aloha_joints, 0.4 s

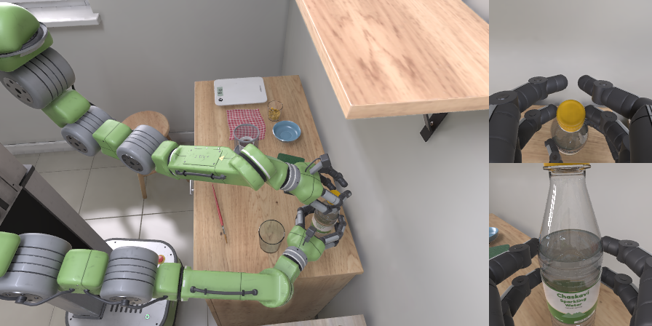R joints -3 39 22 19 106 -59 8, 790 34 120, 58 81 -12, 81 -58 0, 55, tips 18 -35 146, 18 36 146, -18 37 146, -18 -36 147. L joints -21 26 54 34 -8 -74 142, 796 36 239, 84 14 -53, 16 -99 0, 9, tips 18 14 144, 18 -11 143, -18 -21 146, -18 23 146. Torso joints 692. Camera 591 -349 852, -3 60 -80, 100 5 0
[-0.370, 0.454, 0.946, 0.589, -0.144, -1.298, 2.481, 0.07, 0.018, 0.014, 0.144, 0.018, -0.011, 0.143, -0.018, -0.021, 0.146, -0.018, 0.023, 0.146, -0.054, 0.672, 0.383, 0.331, 1.842, -1.038, 0.134, 0.44, 0.018, -0.035, 0.146, 0.018, 0.036, 0.146, -0.018, 0.037, 0.146, -0.018, -0.036, 0.147, 0.692]

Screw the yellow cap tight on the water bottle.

[-0.128, 0.384, 1.013, 0.603, 0.668, -1.225, 1.545, 0.18, 0.018, 0.020, 0.147, 0.018, -0.019, 0.146, -0.018, -0.019, 0.147, -0.018, 0.017, 0.147, -0.053, 0.678, 0.379, 0.329, 1.843, -1.038, 0.133, 0.33, 0.018, -0.032, 0.146, 0.018, 0.032, 0.146, -0.018, 0.032, 0.146, -0.018, -0.030, 0.146, 0.692]
